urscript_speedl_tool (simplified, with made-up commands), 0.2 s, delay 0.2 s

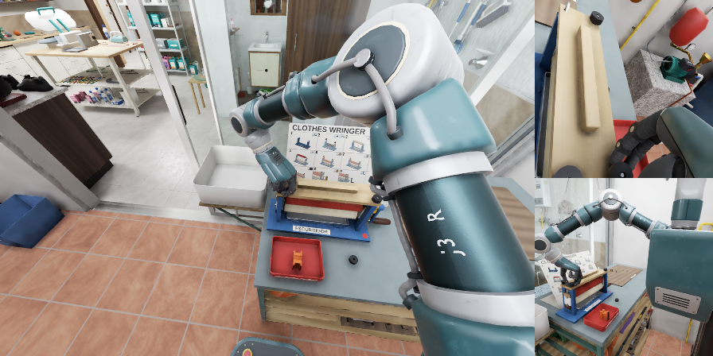R 42 425 370, 0 100 2, 76 1 -65, 17, tips 15 31 125, 24 61 125, 6 64 125, -10 43 56, -22 42 51. Base. Camera 624, 0 72 69, 100 0 0

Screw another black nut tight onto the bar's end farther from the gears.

speedl(in_tool([0.004, 0.002, 0.002, 0.02, 0.01, -1.24]), a=5)
rq_move(206)
set_thumb([-0.004, -0.038, 0.006])
set_index([0.005, 0.016, 0.005])
set_middle([0.000, 0.020, 0.005])
set_ring([0.000, 0.000, 0.000])
set_little([0.000, 0.000, 0.000])
set_base([0.000, 0.000, 0.00])
